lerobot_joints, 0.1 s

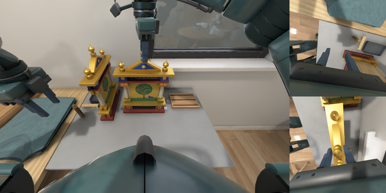R joints 115 8 -90 68 -67 101 -36, 482 2 334, 0 1 -100, 99 14 0, 36. L joints 116 81 -96 128 -74 103 -41, 317 328 231, 0 0 -100, 100 1 0, 48. Torso joints 303. Base. Head 0 46. Camera 110 0 492, 70 0 -72, 0 -100 0
{"right_j1.pos": 115.5, "right_j2.pos": 7.6, "right_j3.pos": -90.4, "right_j4.pos": 67.6, "right_j5.pos": -67.3, "right_j6.pos": 101.4, "right_j7.pos": -35.9, "right_grip.pos": 33, "left_j1.pos": 115.7, "left_j2.pos": 81.5, "left_j3.pos": -95.5, "left_j4.pos": 128.2, "left_j5.pos": -74.2, "left_j6.pos": 103.2, "left_j7.pos": -40.9, "left_grip.pos": 44, "t1.pos": 303.1, "forward.pos": 0.0, "left.pos": 0.0, "turn_left.pos": 0.0, "pan.pos": 0.0, "tilt.pos": 45.7}

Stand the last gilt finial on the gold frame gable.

{"right_j1.pos": 116.4, "right_j2.pos": 7.0, "right_j3.pos": -89.9, "right_j4.pos": 66.0, "right_j5.pos": -66.8, "right_j6.pos": 102.6, "right_j7.pos": -36.5, "right_grip.pos": 33, "left_j1.pos": 115.7, "left_j2.pos": 81.5, "left_j3.pos": -95.5, "left_j4.pos": 128.2, "left_j5.pos": -74.2, "left_j6.pos": 103.2, "left_j7.pos": -40.9, "left_grip.pos": 44, "t1.pos": 303.2, "forward.pos": -0.1, "left.pos": 0.0, "turn_left.pos": 0.0, "pan.pos": -0.1, "tilt.pos": 45.7}
